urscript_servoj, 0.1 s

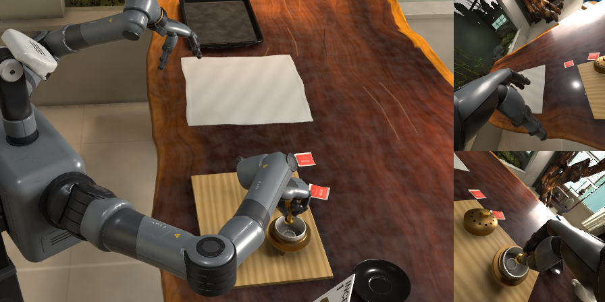R joints 52 88 -52 108 -120 58 -123, 584 -302 926, 9 -1 -100, 97 -23 9, 4, tips 17 32 123, 24 54 125, 6 52 123, -13 42 57. L joints 62 63 -31 118 65 -98 56, 578 182 1128, 0 0 -100, -100 0 0, 96, tips 17 13 122, 29 -106 123, 6 -107 125, -18 -107 121. Torso joints 595. Base. Camera -288 -1119 2100, 48 60 -64, 79 -61 3
servoj([0.9005, 1.5383, -0.9035, 1.8821, -2.0965, 1.0137, -2.1498]) # right
rq_move(244) # right
set_thumb([0.017, 0.032, 0.123]) # right
set_index([0.024, 0.054, 0.125]) # right
set_middle([0.006, 0.052, 0.123]) # right
set_ring([-0.013, 0.042, 0.057]) # right
servoj([1.0859, 1.1075, -0.5367, 2.0637, 1.1277, -1.7179, 0.9820]) # left
rq_move(0) # left
set_thumb([0.017, 0.013, 0.122]) # left
set_index([0.029, -0.106, 0.123]) # left
set_middle([0.006, -0.107, 0.125]) # left
set_ring([-0.018, -0.107, 0.121]) # left
set_torso([0.595])
set_base([0.000, 0.000, 0.0000])

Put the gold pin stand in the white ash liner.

servoj([0.8868, 1.5226, -0.9135, 1.8736, -2.1222, 0.9988, -2.1379]) # right
rq_move(255) # right
set_thumb([0.019, 0.042, 0.120]) # right
set_index([0.023, 0.046, 0.122]) # right
set_middle([0.006, 0.051, 0.123]) # right
set_ring([-0.013, 0.041, 0.057]) # right
servoj([1.0865, 1.1069, -0.5376, 2.0627, 1.1273, -1.7178, 0.9818]) # left
set_base([0.000, 0.000, -0.0002])
